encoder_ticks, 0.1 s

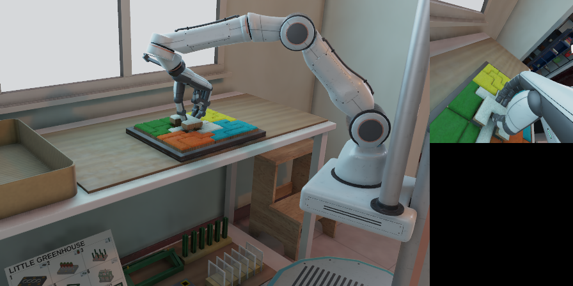R joints -22 36 69 -71 122 88, 645 104 79, 0 0 -100, -28 -96 0, 28, tips 21 41 176, 33 90 178, 8 90 178, -15 61 79, -31 60 73. Torso joints 360. Base. Camera -190 1335 570, 47 -80 -37, -85 -52 4
1803,2460,2837,1245,3433,3050,28,21,41,176,33,90,178,8,90,178,-15,61,79,-31,60,73,360,0,0,2048

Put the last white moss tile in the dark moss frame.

1804,2461,2848,1260,3412,3061,14,22,59,171,32,80,175,8,80,174,-15,62,79,-31,60,73,360,0,0,2048
